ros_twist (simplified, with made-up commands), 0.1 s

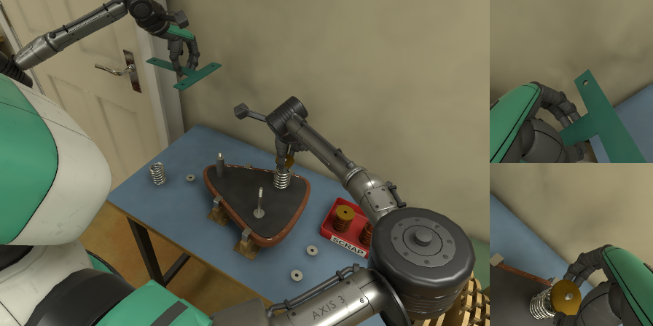R 592 -104 980, -1 -1 -100, 99 14 -1, 39, tips 15 19 124, 24 72 125, 7 73 125, -10 43 56, -22 41 51. L 622 228 1117, 0 0 -100, -100 0 0, 24, tips 15 -28 124, 24 -67 125, 6 -67 125, -10 -43 56, -22 -42 51. Base. Camera 37 -315 1514, 63 37 -69, 53 -85 2

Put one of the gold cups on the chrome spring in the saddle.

right_twist: {linear: {x: -0.003, y: 0.000, z: -0.027}, angular: {x: 0.00, y: 0.00, z: 0.00}}
right_gripper: {position: 0.024}
right_thumb: {thumb_x: 0.000, thumb_y: 0.000, thumb_z: 0.000}
right_index: {index_x: 0.000, index_y: 0.000, index_z: 0.000}
right_middle: {middle_x: 0.000, middle_y: 0.000, middle_z: 0.000}
right_ring: {ring_x: 0.000, ring_y: 0.000, ring_z: 0.000}
right_little: {little_x: 0.000, little_y: 0.000, little_z: 0.000}
left_twist: {linear: {x: 0.000, y: 0.000, z: 0.000}, angular: {x: 0.00, y: 0.00, z: 0.00}}
left_gripper: {position: 0.010}
left_thumb: {thumb_x: 0.000, thumb_y: 0.000, thumb_z: 0.000}
left_index: {index_x: 0.000, index_y: 0.000, index_z: 0.000}
left_middle: {middle_x: 0.000, middle_y: 0.000, middle_z: 0.000}
left_ring: {ring_x: 0.000, ring_y: 0.000, ring_z: 0.000}
left_little: {little_x: 0.000, little_y: 0.000, little_z: 0.000}
cmd_vel: {linear: {x: 0.000, y: 0.000}, angular: {z: 0.00}}
